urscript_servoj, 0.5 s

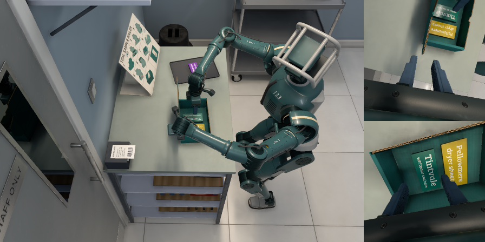R joints 107 15 -107 82 -71 80 -121, 495 -31 102, 0 1 -100, -7 100 1, 62. L joints 116 40 -108 68 -48 83 -60, 560 212 228, 3 -45 -89, -100 -8 1, 28. Torso joints 346. Base. Camera 517 1005 1438, 3 -58 -82, -100 -3 -1
servoj([1.8728, 0.2571, -1.8756, 1.4300, -1.2423, 1.3885, -2.1101]) # right
rq_move(111) # right
servoj([2.0201, 0.7045, -1.8881, 1.1787, -0.8385, 1.4555, -1.0555]) # left
rq_move(190) # left
set_torso([0.346])
set_base([0.000, 0.000, 0.0000])

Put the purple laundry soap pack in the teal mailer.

servoj([1.9682, 0.5817, -1.9382, 1.6456, -1.2486, 1.4117, -1.9503]) # right
set_base([0.000, 0.000, -0.0004])
